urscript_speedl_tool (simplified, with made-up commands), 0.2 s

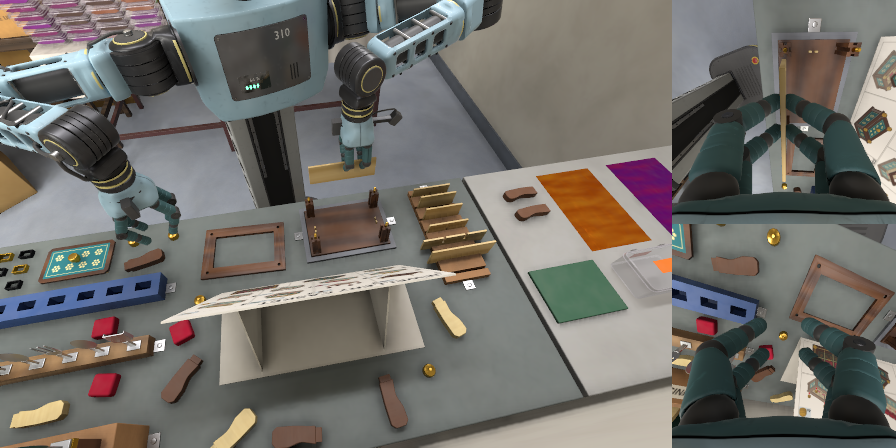R -353 510 347, 0 100 0, 88 0 48, 33, tips 19 -25 131, 19 25 131, -19 25 131, -19 -25 131. L 38 510 521, 0 100 2, 17 2 -98, 0, tips 19 6 130, 19 -8 131, -19 -7 130, -19 7 130. Base. Camera 691, 0 82 57, 100 1 0

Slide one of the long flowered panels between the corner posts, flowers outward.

right: speedl(in_tool([0.000, 0.002, 0.000, 0.00, 0.00, 0.00]), a=5)
right: rq_move(179)
right: set_thumb([0.000, 0.000, 0.000])
right: set_index([0.000, 0.000, 0.000])
right: set_middle([0.000, 0.000, 0.000])
right: set_ring([0.000, 0.000, 0.000])
left: speedl(in_tool([0.002, 0.005, 0.107, 0.00, 0.00, 0.00]), a=5)
left: rq_move(255)
left: set_thumb([0.000, 0.000, 0.000])
left: set_index([0.000, 0.000, 0.000])
left: set_middle([0.000, 0.000, 0.000])
left: set_ring([0.000, 0.000, 0.000])
set_base([0.000, 0.000, 0.00])
